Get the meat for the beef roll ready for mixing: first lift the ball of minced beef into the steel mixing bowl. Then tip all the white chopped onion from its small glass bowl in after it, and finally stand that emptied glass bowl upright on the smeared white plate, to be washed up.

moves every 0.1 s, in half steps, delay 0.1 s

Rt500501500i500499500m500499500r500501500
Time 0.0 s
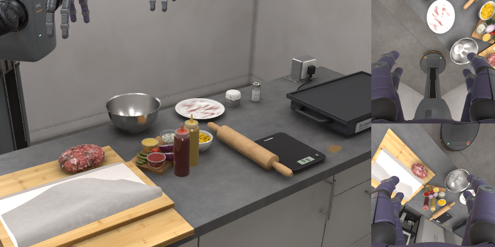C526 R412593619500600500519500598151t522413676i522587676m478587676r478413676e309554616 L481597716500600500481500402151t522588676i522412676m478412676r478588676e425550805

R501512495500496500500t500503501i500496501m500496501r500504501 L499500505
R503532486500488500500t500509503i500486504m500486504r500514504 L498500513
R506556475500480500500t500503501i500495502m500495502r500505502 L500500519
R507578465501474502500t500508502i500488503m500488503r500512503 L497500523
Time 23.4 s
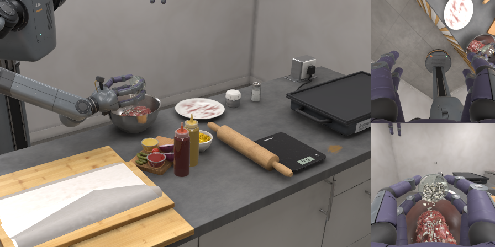C526 R456660664574484566566499425048t523466675i522534676m478533676r478467675e324608594 L480597747500600500481500402151t522588676i522412676m478412676r478588676e418552831

R491474494518502475500
R491474494518502475500
R493472492517500478500
R494474494516500481500
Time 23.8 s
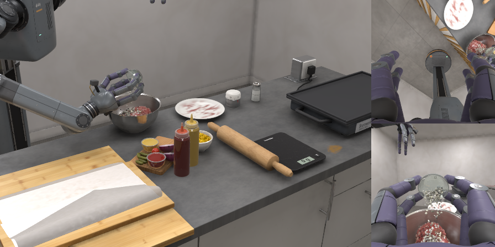C526 R454654662570463562565497424048t523466675i522534676m478533676r478467675e328613594 L480597747500600500481500402151t522588676i522412676m478412676r478588676e418552831

R493480497513500483500
R495486499509500488500
R497492499
hold
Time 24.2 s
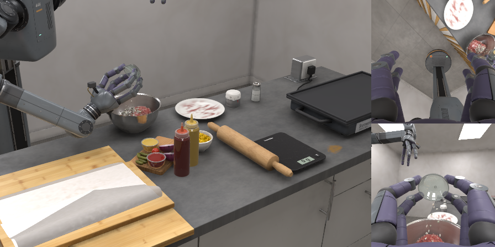C526 R453649661565451558565496424048t523466675i522534676m478533676r478467675e331616594 L480597747500600500481500402151t522588676i522412676m478412676r478588676e418552831

hold
hold
hold
hold
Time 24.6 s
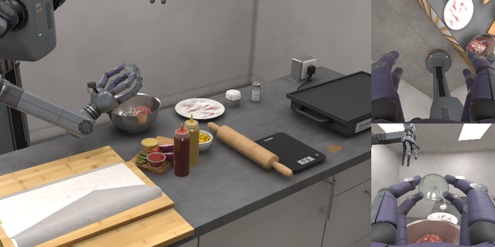C526 R453649661565451558565496424048t523466675i522534676m478533676r478467675e331616594 L480597747500600500481500402151t522588676i522412676m478412676r478588676e418552831

hold
hold
hold
hold
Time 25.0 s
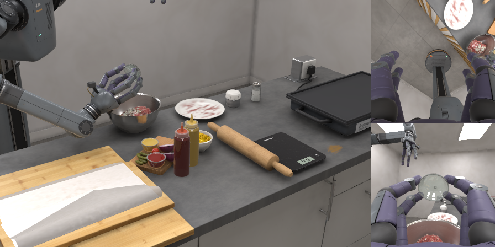C526 R453649661565451558565497424048t523466675i522534676m478533676r478467675e331616595 L480597747500600500481500402151t522588676i522412676m478412676r478588676e418552831

R502506503494500506500
R506514506489500513500
R509520506485500521500
R510526508481500526500
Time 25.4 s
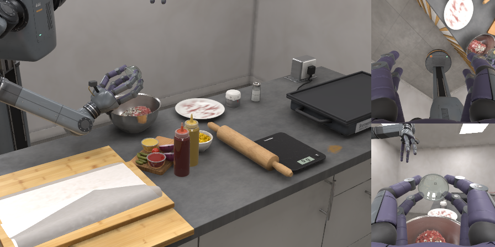C526 R454652662568458560565497424048t523466675i522534676m478533676r478467675e329615594 L480597747500600500481500402151t522588676i522412676m478412676r478588676e418552831

R511526510478500530500
R511524510476500531500
R511522510476500531500
R512518509476502531500
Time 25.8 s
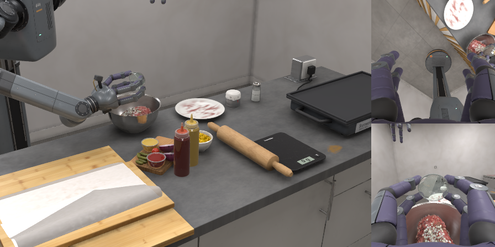C526 R457658664574485565566499425048t523466675i522534676m478533676r478467675e325609594 L480597747500600500481500402151t522588676i522412676m478412676r478588676e418552831

R510512505480510529500
R509506504483520526500
R508502505484524524500
R507500503486526523500
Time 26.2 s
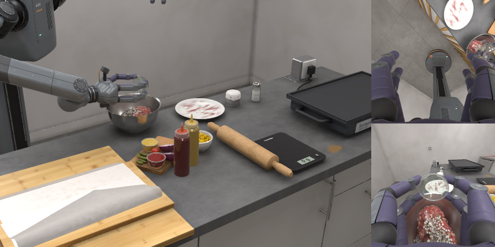C526 R459662665581510558558501418048t523466675i522534676m478533676r478467675e320603595 L480597747500600500481500402151t522588676i522412676m478412676r478588676e418552831

R507500500488528523500
R509500499489528525500
R509500499489526525500
R509500499491526524500
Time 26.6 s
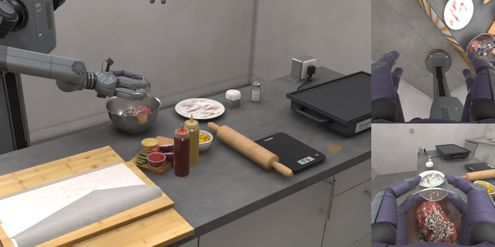C526 R462662664588530538539502408048t523466675i522534676m478533676r478467675e316600596 L480597747500600500481500402151t522588676i522412676m478412676r478588676e418552831

R510500497492526526500
R510500497493526527500
R510502497496524528500
R511500495497522530500
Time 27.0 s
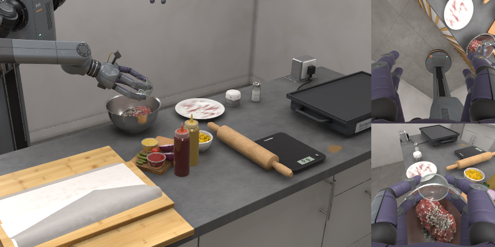C526 R463663663585549519520503402048t523466675i522534676m478533676r478467675e320602595 L480597747500600500481500402151t522588676i522412676m478412676r478588676e418552831

R511500495498522532500
R513500499498522532500
R527500507500520531500
R543500521501516532500
